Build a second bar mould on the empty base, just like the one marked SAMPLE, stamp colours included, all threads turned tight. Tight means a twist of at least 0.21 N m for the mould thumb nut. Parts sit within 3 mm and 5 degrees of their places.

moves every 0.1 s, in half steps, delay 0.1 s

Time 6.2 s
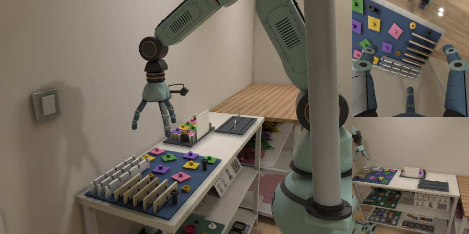C516 R483571481500600500439500420142t500418647i571541647m429541647e554465455

hold
B501499501
B502495502
B504489504
B505483506
B507478508
B509475510
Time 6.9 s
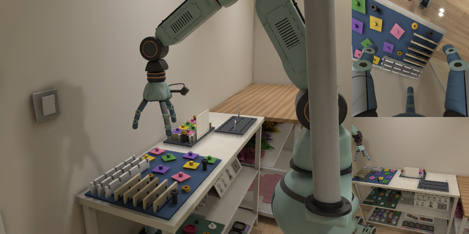C516 R484571484500600500440500420142t500418647i571541647m429541647e555465459

B511472512
B512468513
B512466513
B513465514
B513465514
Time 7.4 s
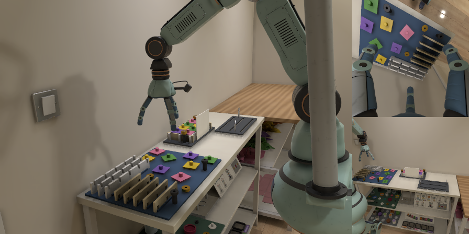C516 R487571496500600500444500417142t500418647i571541647m429541647e559465474

B513465514
B512466514
B511468513
B510471511
B509474510
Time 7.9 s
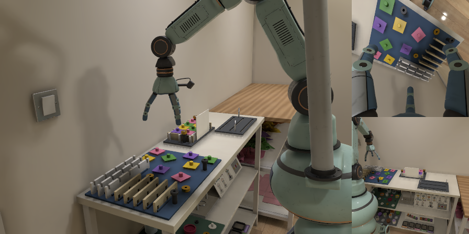C516 R490571510500600500449500414142t500418647i571541647m429541647e563465492

B508478509
B506483507
B504488505
B503494502
hold
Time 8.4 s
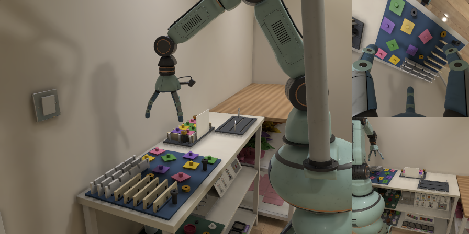C516 R491571518500600500451500413142t500418647i571541647m429541647e565465502

hold
hold
hold
hold
hold
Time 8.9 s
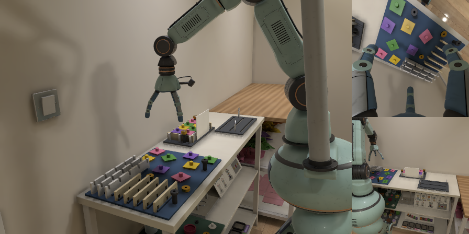C516 R491571518500600500451500413142t500418647i571541647m429541647e565465503

hold
R498502499500502500500t500504500i496498500m504498500
R497504498500504500500t500512500i490494500m510494500
R491506495500508500500i490494500m510494500
R486510492500514500500t500510499i491495499m509495499
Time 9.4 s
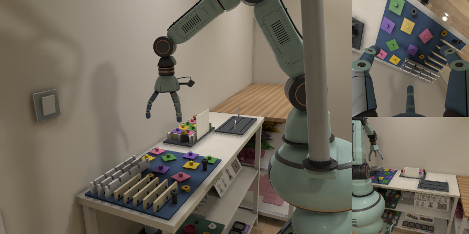C516 R490571518500600500449500414132t500426647i564537647m436537647e565466503

R483514490500518500500t500507500i491495500m509495500
R479516488500522500500t500506500i490495500m510495500
R475520484500526500500t500505500i490494500m510494500
R473522483500530500500t500506500i490494500m510494500
R471524482500532500500t500507500i490494500m510494500
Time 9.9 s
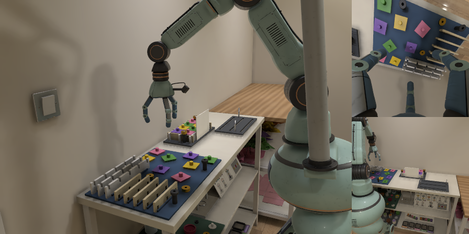C516 R485575514500600500432500426103t500437647i550529647m450529647e559469502

R469524482500532500500t500508500i490494500m510494500
R469524482499530502500t500508500i490494500m510494500
R470524481501532503500t500509500i490494500m510494500
R471524482502532501500t500509500i490494500m510494500
R470524481500532500500t500509500i489494500m511494500
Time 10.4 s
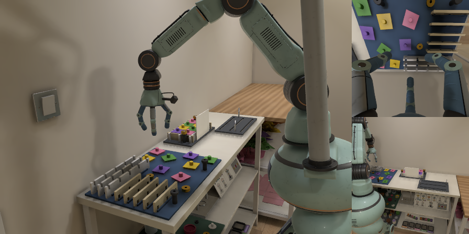C516 R476582509500600500413500451073t500449647i536521647m464521647e551474501

R469524482499532502500t500512500i489494500m511494500
R469526482499532502500t500512500i489494500m511494500
R471526482500532500500t500512500i489494500m511494500
R471524482500532500500t500512500i495497500m505497500
R470524481499532502500t500512500i495497500m505497500
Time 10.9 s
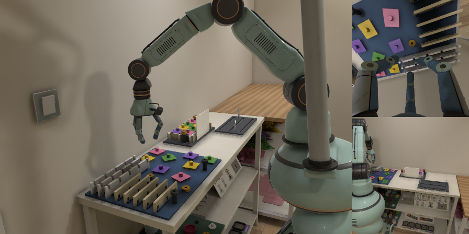C516 R468589504500600500402501480039t500466647i521512647m479512647e542481500

R469526482499530502500t500512500
R470526483500530500500t500507497i489493495m512493495
R471526482502532501500t500504500i499499500m501499500
R470528481502532501500t500502500
R469528482499532502500
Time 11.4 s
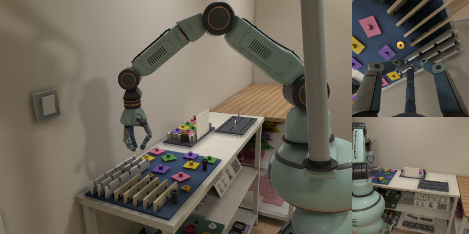C516 R459596499500600500401500510019t500479646i514508645m487508645e534489498

R470528483499532502500
R471530482500532500500i501501500m499501500
R473528483500528500500
R476528486499524502500
R481524489499520502500
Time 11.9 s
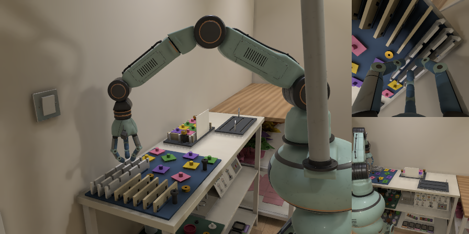C516 R451604495501600500408501538024t500480646i517510647m483510647e527499495

R484522491502516501500
R490520494502510501500
R496520495499506502500
R498514499
R500510500
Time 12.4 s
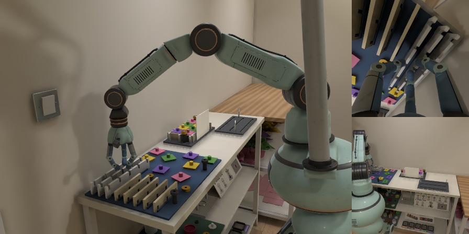C516 R448610493500600500412500548024t500480646i517510647m483510647e524504494

hold
R500502500
hold
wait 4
R501508498
R501518498501500498500
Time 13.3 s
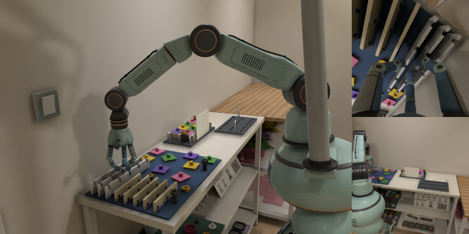C516 R448611493500600500412500548024t500480646i517510647m483510647e523505494

R499524497
R499526497t500504500i495497500m505497500
R498524499
R500518500t500505500
R500510500t500505500i495497499m505497499
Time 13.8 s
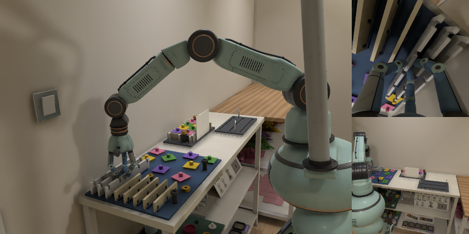C516 R448617492501600500412500548017t500483646i514508647m486508647e521509494

Rt500504500i495497500m505497500
Rt500499500
Rt500499500i495497500m499500500
Ri494496499
Ri494496499
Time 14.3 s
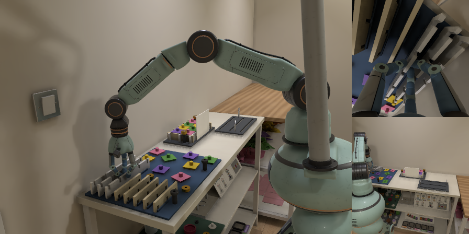C516 R448618492500600500412500548010t500484647i509506647m490506647e521509494

Rt500507497i492495495m509494496
Rt500519490i479487483m524486484
Rt500529482i470481469m534480471
Rt500530480i468480467m533481468
R500498500
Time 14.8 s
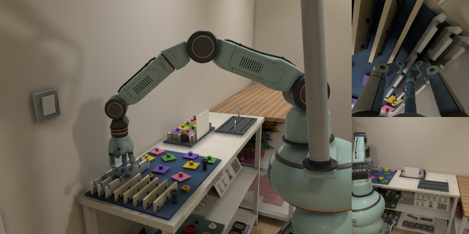C516 R448618492501600500412500548002t500486646i504504645m494504645e521509494

R500492500m532481469
R500486500
R500474500
R502462501
R507448508
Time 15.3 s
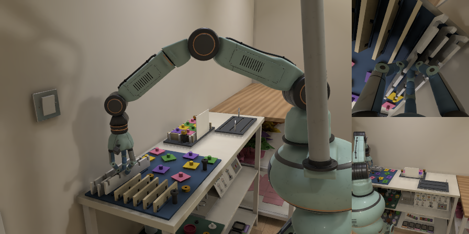C516 R448614492500600500412500548002t500487646i504504645m494504645e522508494

R513436518
R527430538
R541430557
R551440569
R557450578
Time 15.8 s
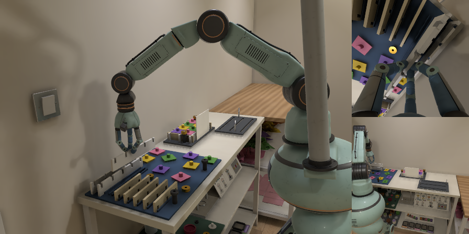C516 R455596502500600500412500548002t500487646i504504645m494504645e530494498

R558460580
R560466581
R562472585
R562476585
R562478585
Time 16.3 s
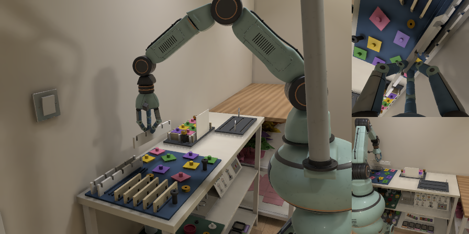C516 R472587525500600500412500548002t500487646i504504645m494504645e544481507

R562480585
R564482586
R565484589
R564488586
R563488588
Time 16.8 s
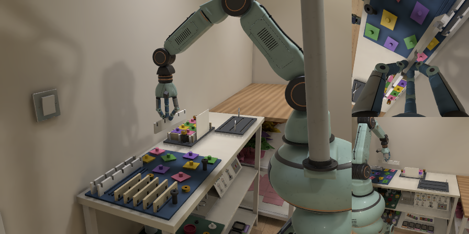C516 R490582549500600500412500548002t500487646i504504645m494504645e555474515

R562490585
R563490588
R564492586
R564492586
R563494588
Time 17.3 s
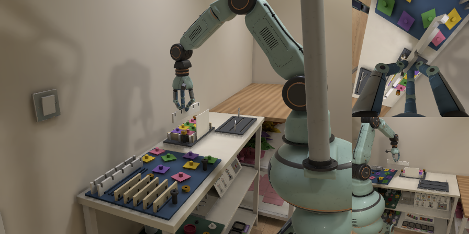C516 R508579573500600500412500548002t500487646i504504645m494504645e563472523

R563496588
R565498589
R564498586
R564500586
R563502588500502500500
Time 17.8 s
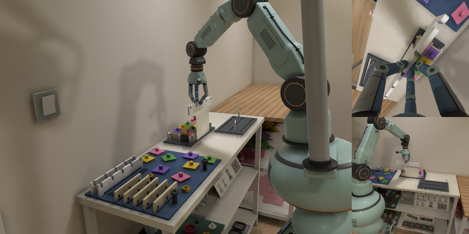C516 R526578597500600500412500548002t500487646i504504645m494504645e569474533

R563506588
R564508586
R566512587
R564514586
R562520585
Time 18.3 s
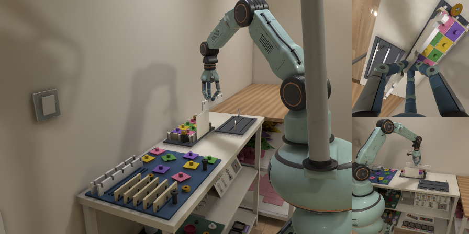C516 R544580621500600499413500549002t500487646i504504645m494504645e574481547

R562526585
R561534584
R558542580
R555554574
R548566566
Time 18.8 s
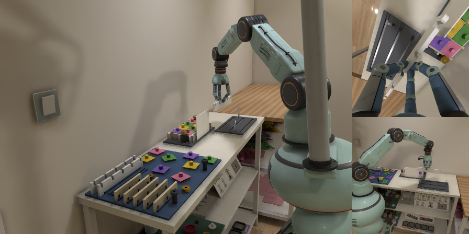C516 R561590644500600499413500549002t500487646i504504645m494504645e580496564

R536574550
R523574533
R512564516
R504550505
R501534503
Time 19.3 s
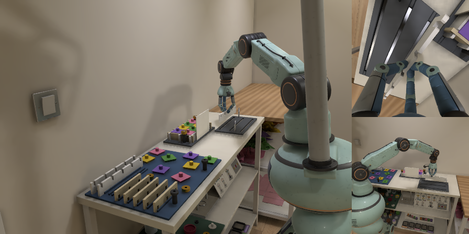C516 R569608654500600499413500549002t500487646i504504645m494504645e584514575

R499520502
R500510500
hold
R500500500
hold
hold
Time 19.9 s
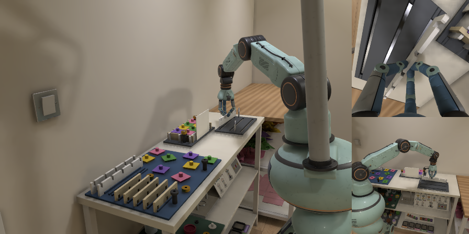C516 R569612654500600500413500549002t500487646i504504645m494504645e584517576

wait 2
R498502499501498498500
R498506499
R497508501504496497500
R497510501
R497510501502498497500
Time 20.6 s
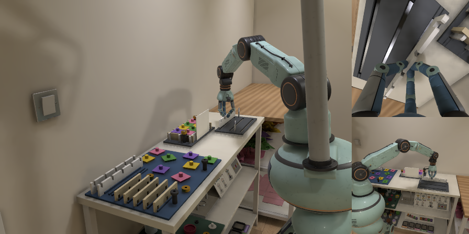C516 R568614655501600502412500547002t500487646i504504645m494504645e583517575

R498512499501498498500
R500510500
R500510500
R500510500
R500510500
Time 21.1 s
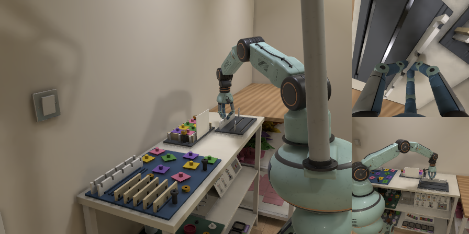C516 R568617655502600502411501546002t500487646i504504645m494504645e582518576

R500510500
hold
R500500500
hold
R500500500
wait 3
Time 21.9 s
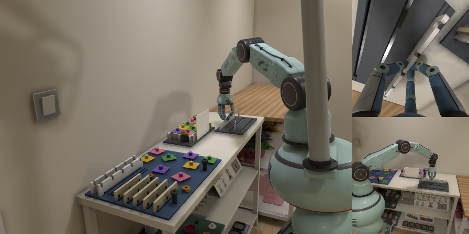C516 R568618655502600502411501546002t500487646i504504645m494504645e582519576

R500498500t500523485i474483475m527484476
Rt500509496i489493493m512493493
Rt500499500i501500500m499500500
Rt500497500i502501500m498501500
Rt500496500i504502500m496502500
Rt500495500i509504500m494503500
Rt500495500m494503501
Rt500499500i508503501m495503501
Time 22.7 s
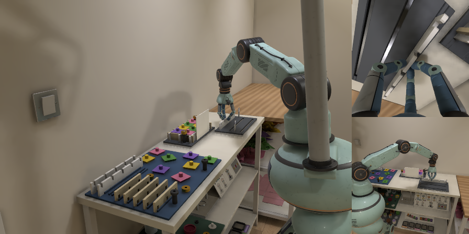C516 R568618655502600502411501546011t500481646i508507646m490506645e582519576

R500498500t500502500
R500492500m498501500
R501482498t500500501i503501500m497501500
R499466497t500499500
R497448498t500499500
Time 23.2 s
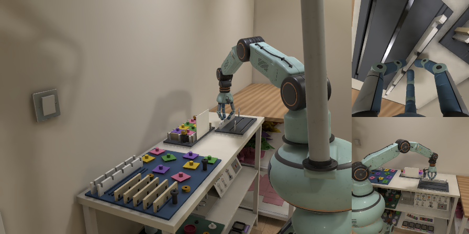C516 R568616655502600502411501546021t500481646i516510647m485509646e582517576

R491432491
R482422479
R466422458
R452428441
R443444429
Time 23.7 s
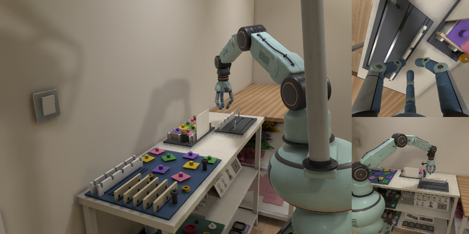C516 R564598649502600503411500546024t500480646i518510646m483510646e581504569

R435458423
R435472420
R432480416497502501500
R432488416
R431494418
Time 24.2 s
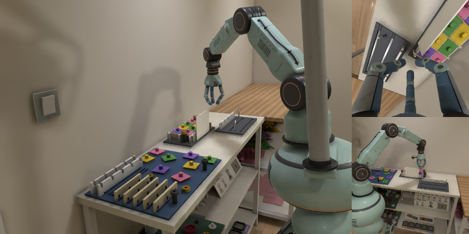C516 R546587628502600503412500547024t500480646i518510646m483510646e574487553

R429498417
R432502416
R433506415
R431508414
R431510418
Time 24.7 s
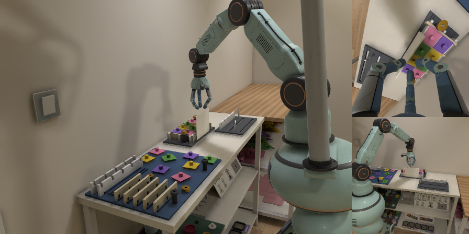C516 R527587605502600502412501547024t500480646i518510646m483510646e567480541

R431510418
R432514416
R434514417
R434516417496500503500
R432516416
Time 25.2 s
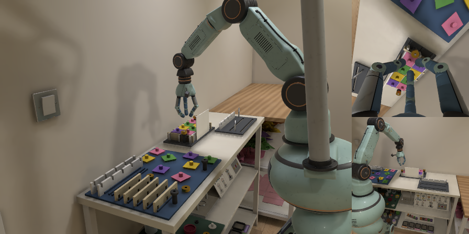C516 R508590582502600502412501547024t500480646i518510646m483510646e559479531

R432518416499502502500
R432518416
R432518416
R431516418
R433516419
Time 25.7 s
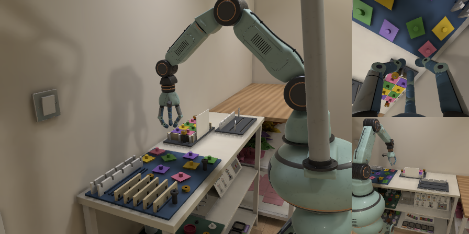C516 R489595559502600502412501548024t500480646i518510646m483510646e549482523

R432516416
R434518417
R432518416498500503500
R432518416
R434516417
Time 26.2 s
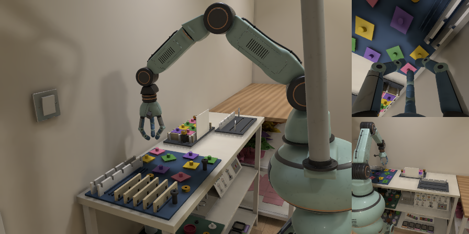C516 R470599536501600501412500548024t500480646i518510646m483510646e538488514

R432518416
R435520420
R440524427
R448526437
R465528455499502502500
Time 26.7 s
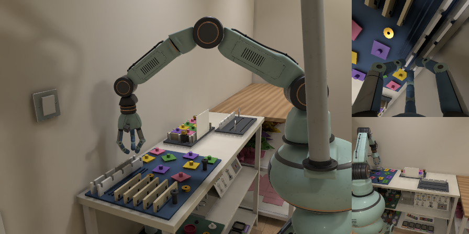C516 R452605514501600501412500548024t500480646i518510646m483510646e527500504

R477530471
R489526487499500502500
R497518496
R500510500
hold
